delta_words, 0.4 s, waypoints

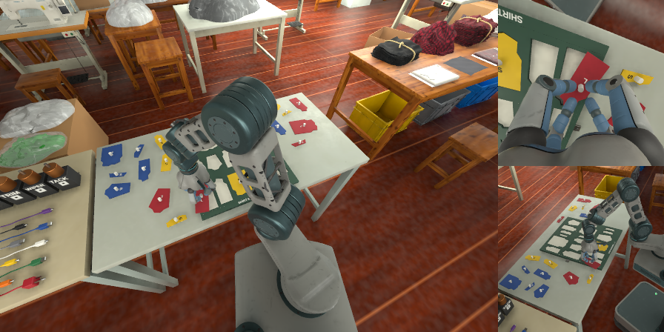R -192 665 363, 0 100 0, -100 0 6, 30, tips 0 -25 157, 24 0 157, 0 24 157, -24 0 158. Base. Head -4 54. Camera 722, 0 81 59, 100 0 0

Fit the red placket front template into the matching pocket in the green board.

R right 1 down 26 open 1t500500501i500500500m500501500r500500500
